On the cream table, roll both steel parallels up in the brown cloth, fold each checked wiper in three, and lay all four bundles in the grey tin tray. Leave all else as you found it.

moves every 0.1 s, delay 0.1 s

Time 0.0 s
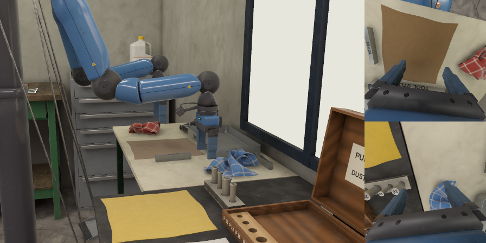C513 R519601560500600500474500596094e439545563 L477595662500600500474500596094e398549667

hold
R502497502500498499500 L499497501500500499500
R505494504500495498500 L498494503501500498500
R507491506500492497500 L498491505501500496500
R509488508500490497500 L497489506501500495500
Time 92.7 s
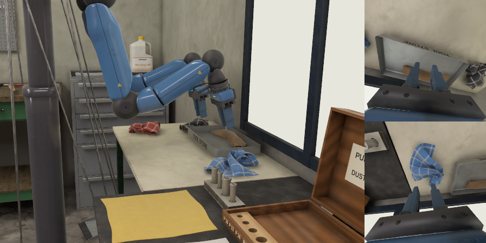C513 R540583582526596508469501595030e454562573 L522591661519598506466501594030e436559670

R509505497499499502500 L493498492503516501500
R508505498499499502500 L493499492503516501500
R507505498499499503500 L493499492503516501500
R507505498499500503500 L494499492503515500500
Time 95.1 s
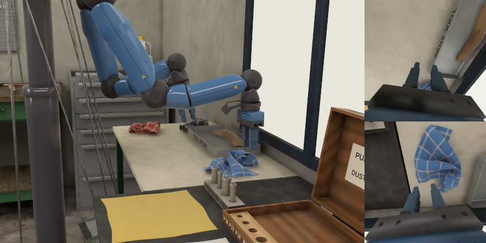C513 R559601578504600501464500593030e477554574 L507590634522597506591477535030e428561664

R504505500500500502500 L497499491503511500500
R503504500 L498500493502510501500
R503504500499500501500 L498500494502509501500
R502504500 L498500495502507500500
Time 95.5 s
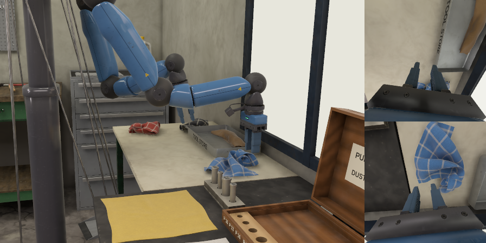C513 R561603578501600501464500593030e480552574 L506590631523597507596477517030e428561663

R502502500500499501500 L499500496501506500500
hold
R500500500500500500500 L500499499
hold
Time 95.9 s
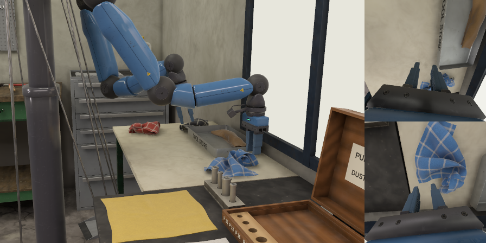C513 R562605578500600500463500593030e482551574 L506590629523597507597476508030e427561663

hold
L499500500
R500504500e500505500 L499505500e500505500
R500513500e500514500 L500513500e500513500
R500520500e500520500 L500520500e500520500
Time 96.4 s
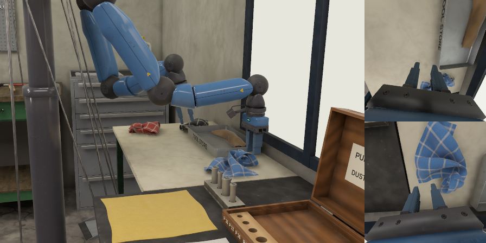C513 R561606578500600500464500593030e482552574 L505591629523597507597476509030e427562663

R500524500e500522500 L500524500e499521500
R500524500e499521500 L500524500e499521501
R500520500e500520500 L500519500e500520500
R500512500e500518500 L500512500e502518499
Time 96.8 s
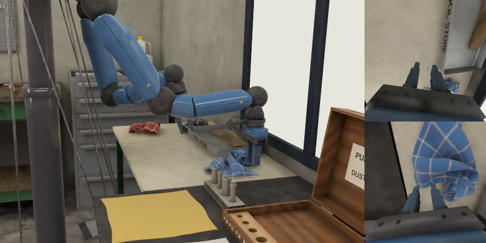C513 R562616578500600500464500593030e482561574 L505601629523597507597477509030e427571663

hold
hold
hold
R499501500
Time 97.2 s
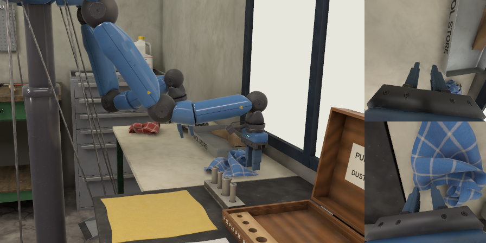C513 R562619578500600500464500593030e482565574 L506604629523597507597476509030e428576663

hold
hold
R500502499
R499505499
R499506499
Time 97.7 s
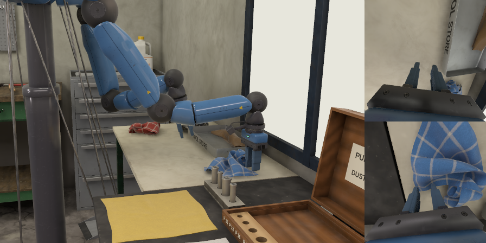C513 R562620578500600500464500593030e482565574 L506604629523597507597477509030e428575663

R499506499
R499506499
R499505499
hold
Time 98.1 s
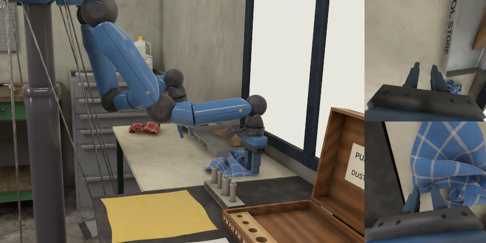C513 R561622577500600500464500593030e481566574 L506604629523597507597477509030e428575663

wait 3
R500501500
R500502500
hold
R499502500
R500503500
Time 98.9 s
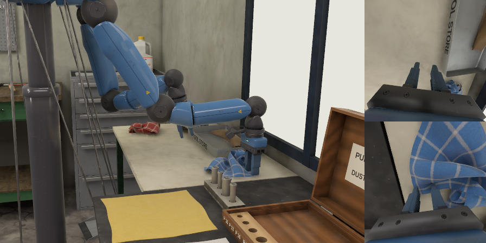C513 R561623577500600500464500593030e481566574 L505604629523597507597476509030e428575663

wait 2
R499503500500500500496
hold
R499503501500500500490
R499503502500500500490 L500500500
R499503502500500500490
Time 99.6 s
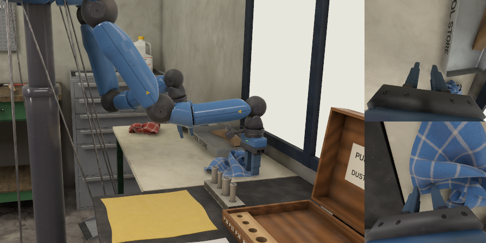C513 R561623577500600500464500593027e481566574 L505604629523597507597476509030e428575663

R499503501
R499503501500500501493
R498503502
R498504503500500500490
